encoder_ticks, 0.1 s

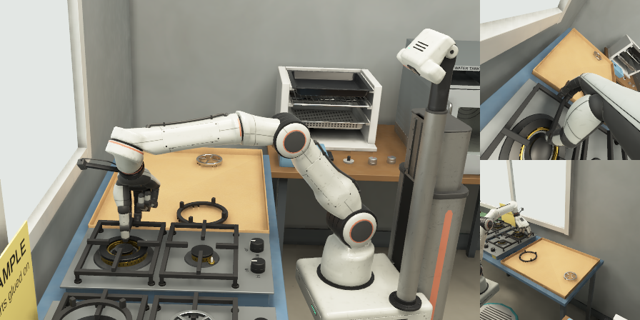R joints -8 32 63 -66 116 69, 690 -11 890, 2 14 -99, -17 -97 -14, 88, tips 22 11 177, 34 121 178, 9 121 178, -14 61 79, -31 60 72. Torso joints 289. Base. Camera 671 1443 1676, -17 -91 -38, -98 17 3
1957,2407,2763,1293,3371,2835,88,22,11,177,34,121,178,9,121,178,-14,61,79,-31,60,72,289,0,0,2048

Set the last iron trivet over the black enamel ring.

1962,2405,2762,1306,3368,2832,83,22,10,177,34,122,178,9,122,178,-14,61,79,-31,60,72,289,0,0,2048
